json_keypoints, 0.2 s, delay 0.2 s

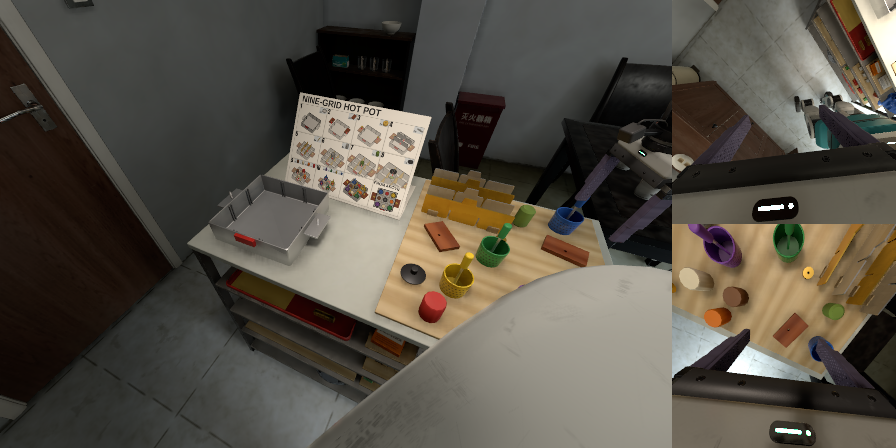R 169 -784 166, 0 0 -100, 77 -64 0, 124. L 301 321 496, 0 0 -100, 0 -100 0, 128. Base. Head -34 45. Camera 137 -46 576, 59 -40 -70, -57 -82 0
{"right": {"points": [169.2, -784.8, 286.3, 113.7, -738.2, 166.5, 224.2, -830.6, 166.0]}, "left": {"points": [301.1, 321.5, 616.3, 301.2, 247.5, 496.4, 301.1, 395.5, 496.3]}, "base": [0.0, 0.0, 0.000], "head": [-0.602, 0.781]}

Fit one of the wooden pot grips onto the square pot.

{"right": {"points": [169.4, -788.6, 286.2, 129.2, -728.2, 166.5, 209.3, -847.9, 165.8]}, "left": {"points": [301.4, 321.2, 616.2, 301.5, 247.2, 496.3, 301.4, 395.2, 496.2]}, "base": [-0.1, 0.0, 0.000], "head": [-0.600, 0.780]}
